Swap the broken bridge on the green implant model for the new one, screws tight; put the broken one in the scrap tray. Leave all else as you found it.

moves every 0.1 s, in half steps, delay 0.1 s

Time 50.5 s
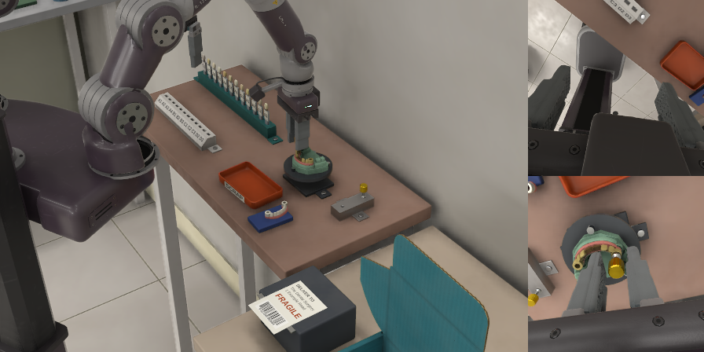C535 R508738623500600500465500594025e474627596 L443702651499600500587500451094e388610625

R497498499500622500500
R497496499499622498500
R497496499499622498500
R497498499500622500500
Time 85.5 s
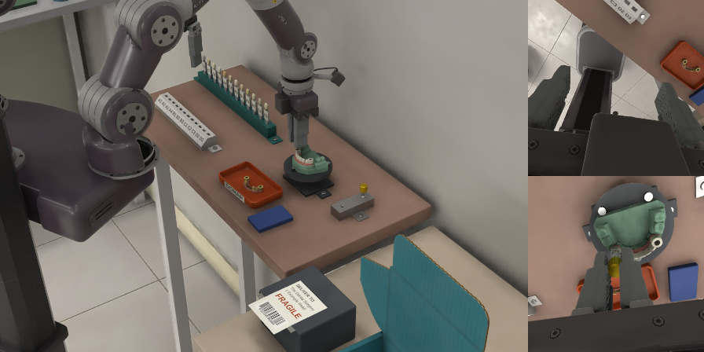C535 R508737623500600500545500411014e474626595 L443702651499600500587500451094e388611625

hold
hold
R497498499
hold
hold
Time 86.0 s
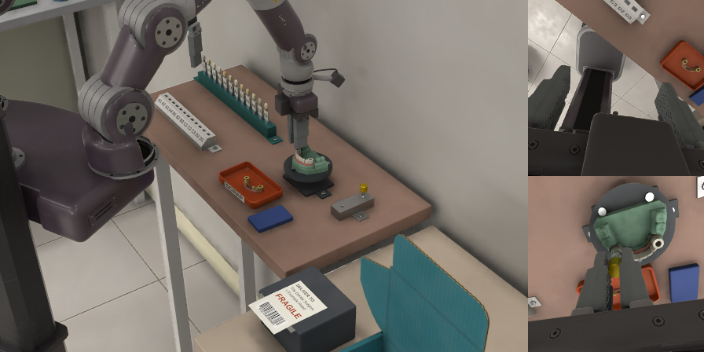C535 R508738623500600500545500411014e475626596 L443702651499600500587500451094e388611625

R497500499
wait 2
R497500499500530500500
R497498499500564500500
R497498499500596500500
R497498499500612500500
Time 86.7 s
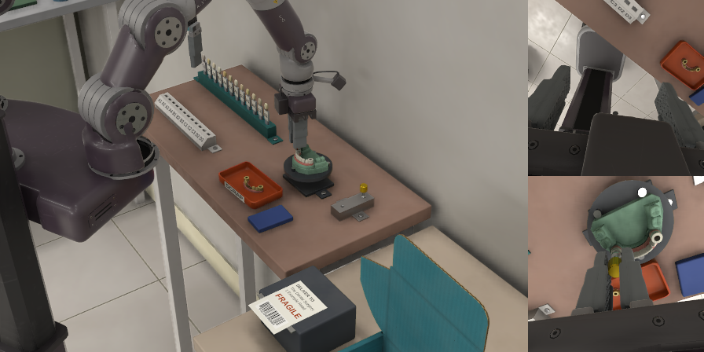C535 R508738623500600500525500403014e475626596 L443702651499600500587500451094e388611625

R497498499500620500500
R497498499498622501500
R497498499498622501500
R497498499500622500500
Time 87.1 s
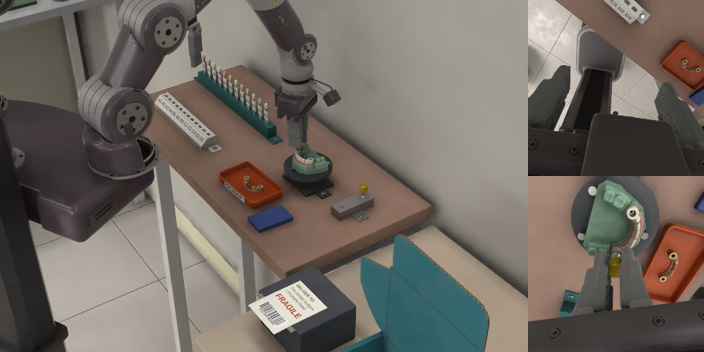C535 R508738624500600500445500417014e474626596 L443702651499600500587500451094e388611625

R497498499498620501500
R497498499498622501500
R497498499498620501500
R497498499498622501500
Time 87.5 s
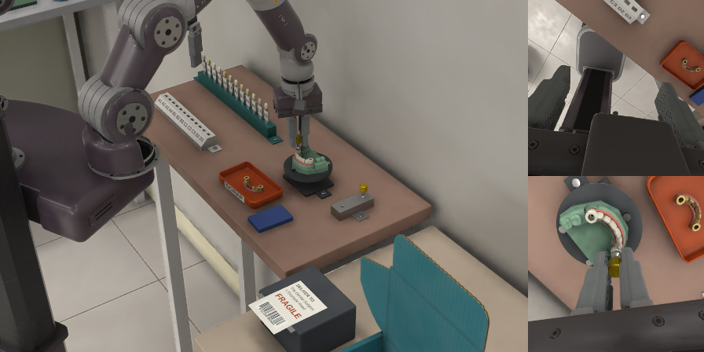C535 R508738624500600500401500490014e474626596 L443702651499600500587500451094e388611625

R496498498498624501500
R496498498498624501500
R496498498498622501500
R496498498498620501500
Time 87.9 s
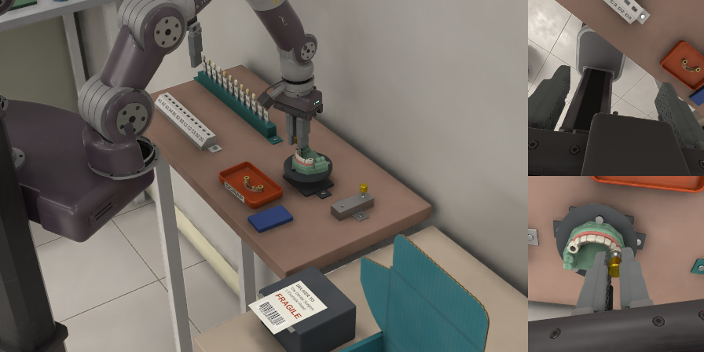C535 R508738624500600500429500570014e474626596 L443702651499600500587500451094e388611625

R496498498498622501500
R496498498498622501500
R496498498498622501500
R496498498498622501500
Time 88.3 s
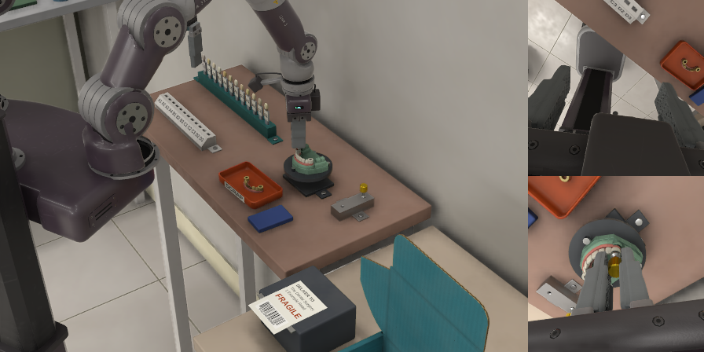C535 R508738623500600500508500600014e474626596 L443702651499600500587500451094e388611625

R496498498498622501500
R496498498498622501500
R497498499498624501500
R497498499498622501500
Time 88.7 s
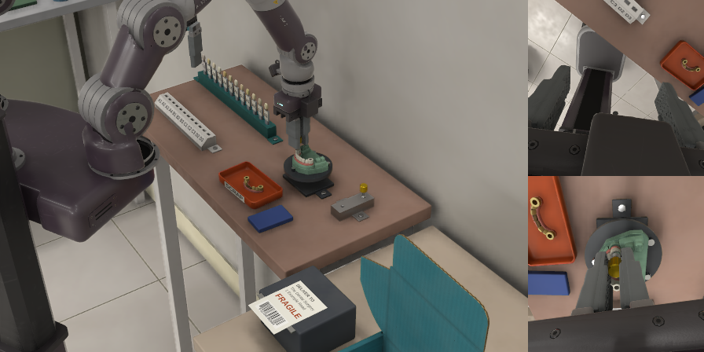C535 R508738623500600500582500558014e474626596 L443702651499600500587500451094e388611625

R497498499498622501500
R497498499498618501500
R497498499498608501500
R497498499498588501500
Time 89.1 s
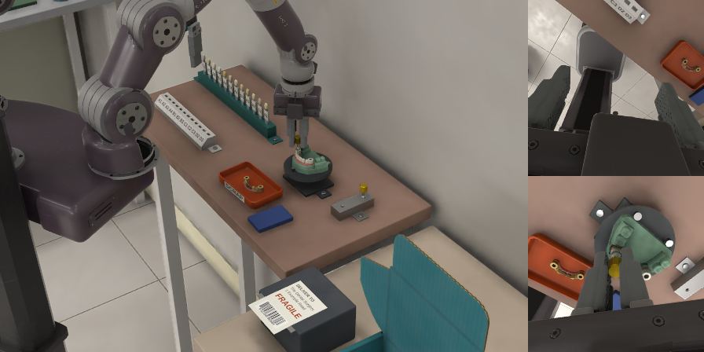C535 R508738623500600500597500475014e474627596 L443702651499600500587500451094e388611625

R497498499498552501500
R497498499498520501500
hold
hold
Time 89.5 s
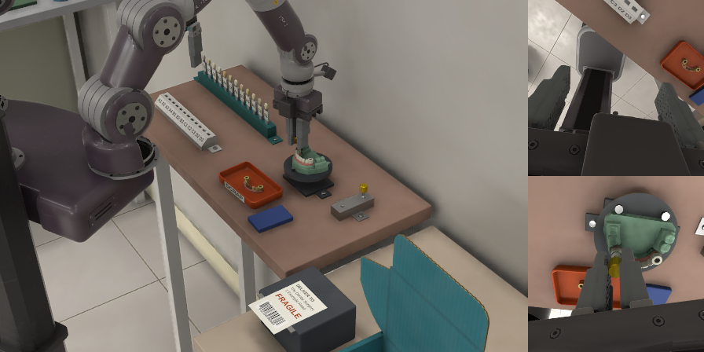C535 R508738623500600500578500437014e474627596 L443702651499600500587500451094e388611625

R497498499500470500511
R497498499500436500500
R496498498500406500500
R496498498500388500500
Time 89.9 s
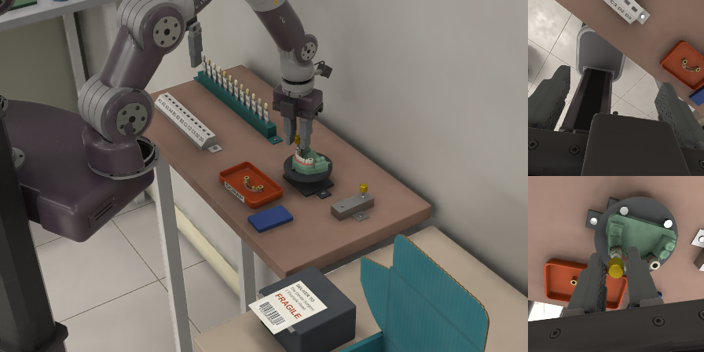C535 R508738623500600500589500455025e474627596 L443702651499600500587500451094e388611625

R496498498500380500500
R497498499500376500500
R497498499500376500500
R497498499501378502500
